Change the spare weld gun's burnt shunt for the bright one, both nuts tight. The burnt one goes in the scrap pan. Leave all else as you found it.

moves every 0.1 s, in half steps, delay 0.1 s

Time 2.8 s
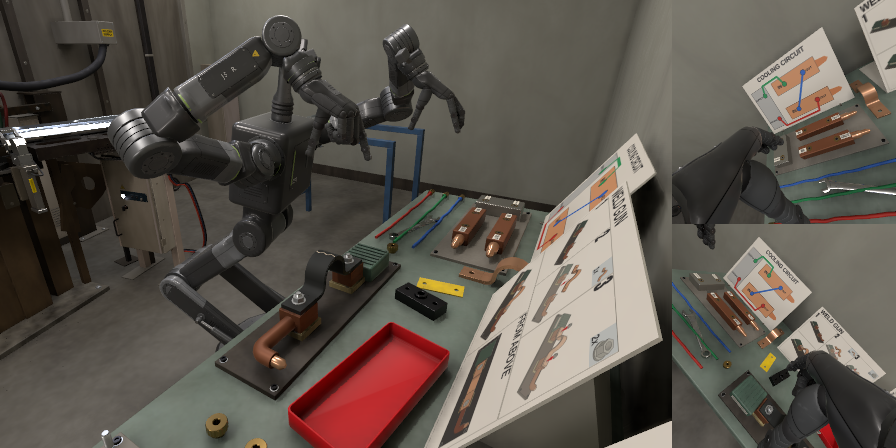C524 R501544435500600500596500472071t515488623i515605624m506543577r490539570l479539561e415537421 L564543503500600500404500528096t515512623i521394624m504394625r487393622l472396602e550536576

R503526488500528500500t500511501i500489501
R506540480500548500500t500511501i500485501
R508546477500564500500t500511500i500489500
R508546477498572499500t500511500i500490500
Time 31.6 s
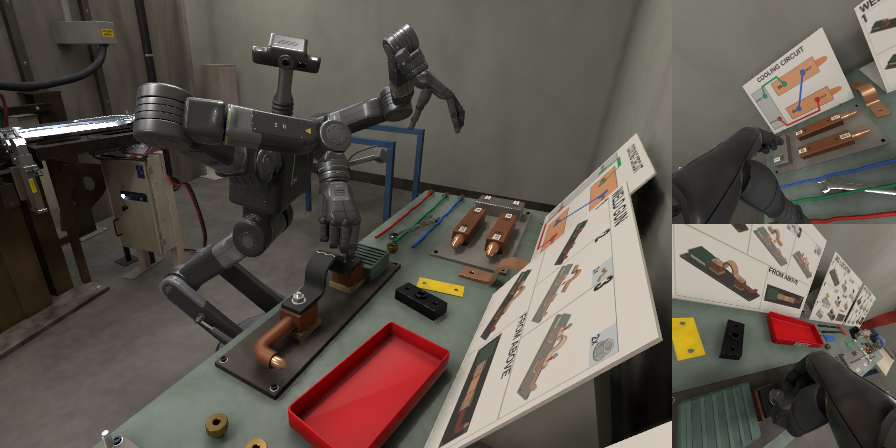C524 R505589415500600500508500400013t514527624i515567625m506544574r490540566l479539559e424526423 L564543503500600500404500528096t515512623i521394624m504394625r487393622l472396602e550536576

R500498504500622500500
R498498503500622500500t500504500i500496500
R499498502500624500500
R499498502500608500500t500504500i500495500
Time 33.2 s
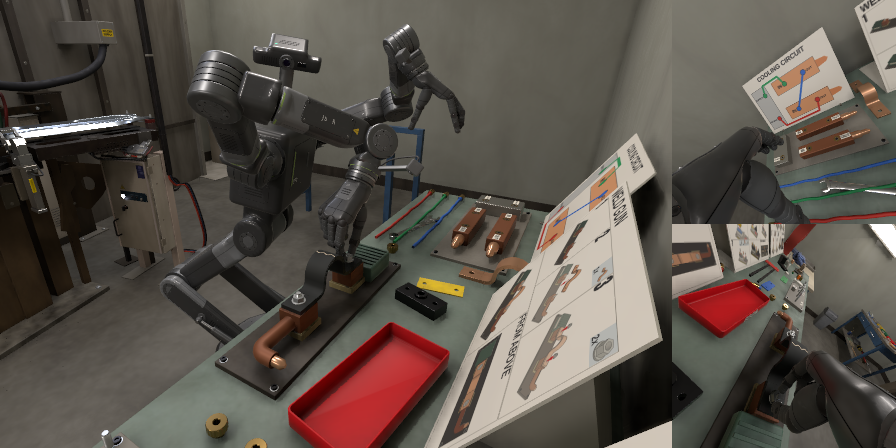C524 R505589415500600501445500417004t515532624i516560625m506544568r490540560l479541554e448514428 L564543503500600500404500528096t515512623i521394624m504394625r487393622l472396602e550536576

R498498503498378499500
R500498504498380499500m500500497r500501498l500501498e377574477
R500498504498384499500e385552503
R500496504499390502500t499508498m500501498r500501499e396536519
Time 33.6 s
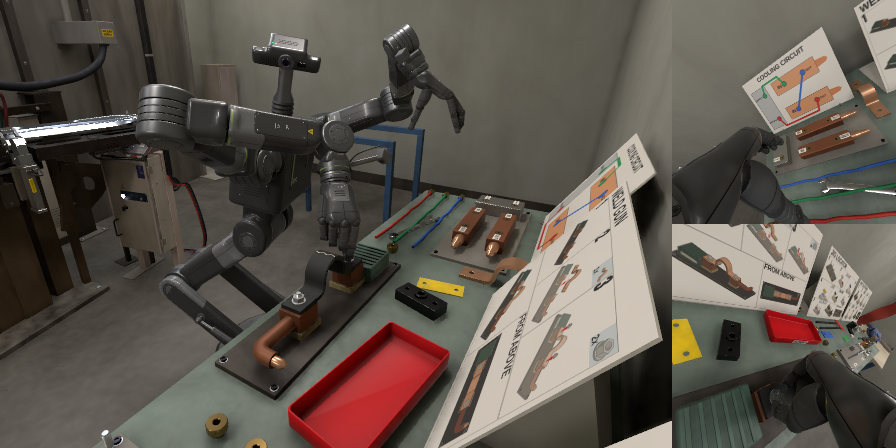C524 R505589415500600500522500402004t516533624i516560625m506544564r490541557l478541552e426527422 L564543502500600500404500528096t515512623i521394624m504394625r487393622l472396602e550536576

R498498506500390500500
R498498506500394500500
R498498506501398498500r499501499
R497498505500404500500
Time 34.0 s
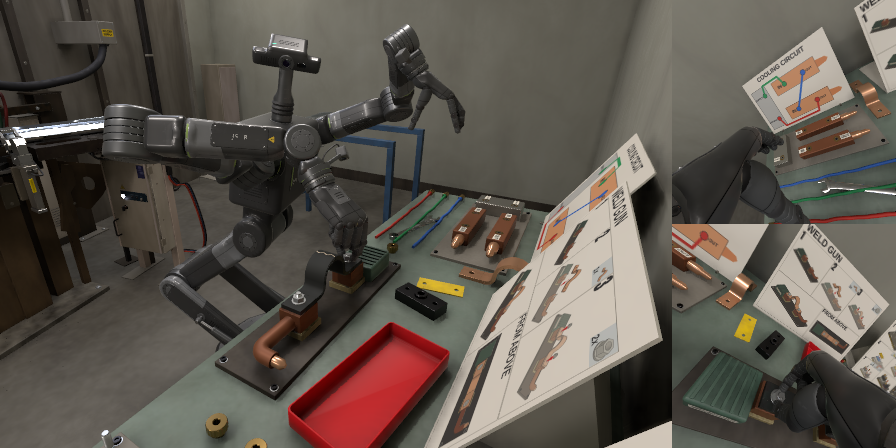C524 R505589415500600499581500442004t514534624i516562625m506545563r490542556l478542551e408534426 L564543502500600500404500528096t515512623i521394624m504394625r487393622l472396602e550537576

R497498505502408501500e484558485
R497498505502408501500
R497498505502404501500
R495498504502394501500
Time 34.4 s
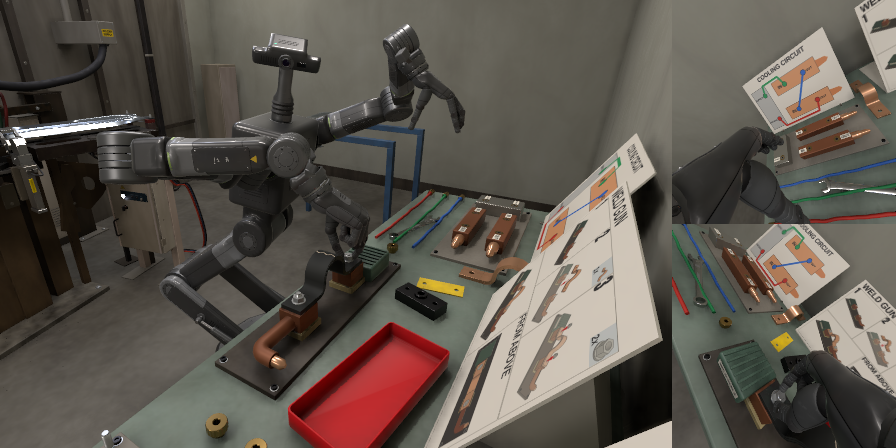C524 R506589415500600499600500501004t514534624i516561625m506545563r490543556l478542551e404545424 L564543503500600500404500528096t515512623i521394624m504394625r487393622l472396602e550536577

R497498505503394502500t501505499i501491498
R497498505503424502500t500501500i500497500
R497498505502462501500t501500500i500501500
Rt500500499i500502500
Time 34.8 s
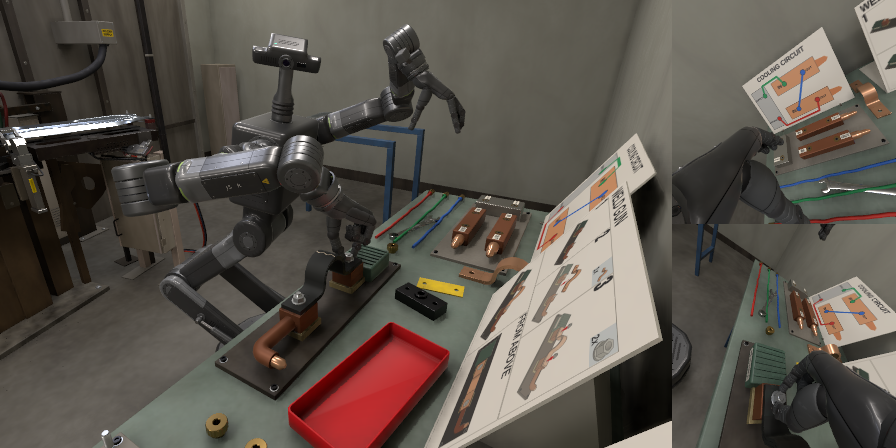C524 R506589415500600500583500556006t513532624i515561626m506545563r490543556l478542551e413556417 L564543502500600500404500528096t515512623i521394624m504394625r487393622l472396602e550536577

R496498502t500499499i500502499
Rt500498500i500503500
R500498500502512501500i500503500
R499498502500552500500t501498500i500501500m500500502r500499501l500499501
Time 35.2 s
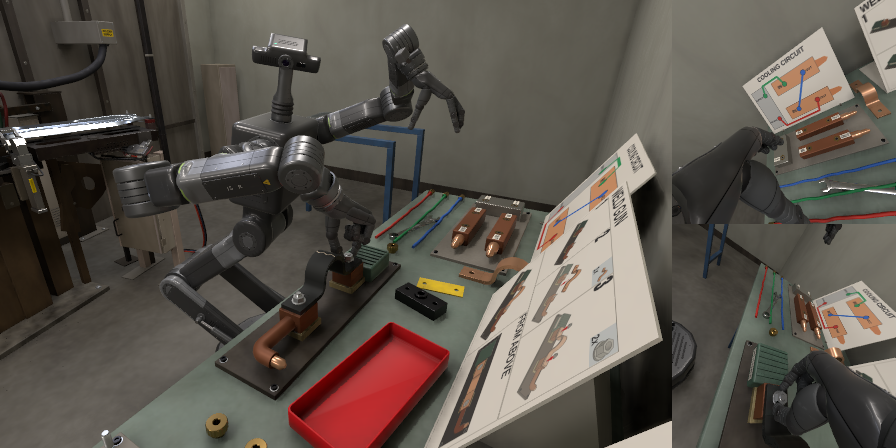C524 R505589416500600500582500557009t513531624i515565625m506545563r490543556l478542551e414557416 L564543503500600500404500528096t515512623i521394624m504394625r487393622l472396602e550536577

R496496502500590500500t501498500i500501500r501497503l501498503
R495494504498606499500t501498500m500499507r500498506l501498505
R498494503499604497500m500499504r500500504
R501496503499596497500m500498505r500500503
